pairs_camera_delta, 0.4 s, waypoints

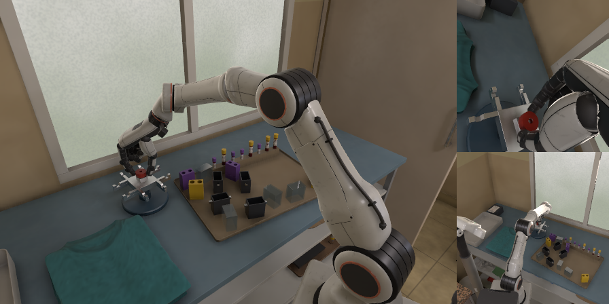R -298 64 996, -1 84 55, -100 -1 1, 17, tips 21 39 177, 22 93 179, 9 61 105, -14 57 94, -30 55 85. Base. Camera 709, 1 -85 -52

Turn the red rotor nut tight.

position x=+0 y=+0 z=+0 rotation rx=+0.0 ry=+0.4 rz=+0.2 grip=-17 thumb thumb_x=+2 thumb_y=+26 thumb_z=-8 index index_x=+3 index_y=-25 index_z=-9 middle middle_x=+0 middle_y=+1 middle_z=-6 ring ring_x=+0 ring_y=+0 ring_z=-5 little little_x=+1 little_y=+1 little_z=-5 | base forward=+0 left=+0 turn_left=+0.0
